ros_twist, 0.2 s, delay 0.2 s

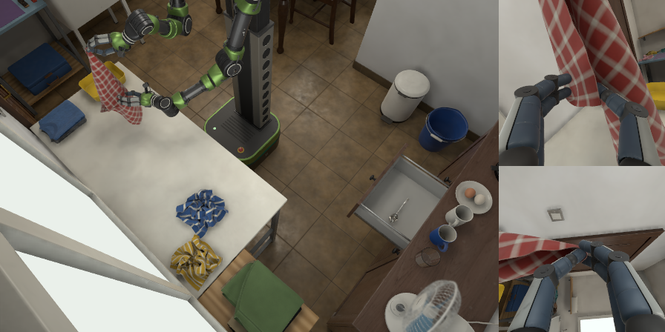R 609 -174 816, 87 -50 3, -3 2 100, 0, tips 0 -2 145, 12 4 147, -12 3 146. L 615 -132 539, 69 -70 19, -56 -68 -48, 30, tips 0 24 145, 12 -23 146, -12 -23 146. Base. Camera 883 993 1827, -29 -31 -91, -68 73 -3

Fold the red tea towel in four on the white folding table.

right_twist: {linear: {x: 0.000, y: 0.000, z: 0.000}, angular: {x: 0.00, y: 0.00, z: 0.00}}
right_gripper: {position: 0.000}
right_thumb: {thumb_x: 0.000, thumb_y: 0.000, thumb_z: 0.000}
right_index: {index_x: 0.000, index_y: 0.000, index_z: 0.000}
right_middle: {middle_x: 0.000, middle_y: 0.000, middle_z: 0.000}
left_twist: {linear: {x: 0.000, y: 0.000, z: 0.000}, angular: {x: 0.00, y: 0.00, z: 0.00}}
left_gripper: {position: 0.030}
left_thumb: {thumb_x: 0.000, thumb_y: 0.000, thumb_z: 0.000}
left_index: {index_x: 0.000, index_y: 0.000, index_z: 0.000}
left_middle: {middle_x: 0.000, middle_y: 0.000, middle_z: 0.000}
cmd_vel: {linear: {x: 0.000, y: 0.000}, angular: {z: 0.00}}
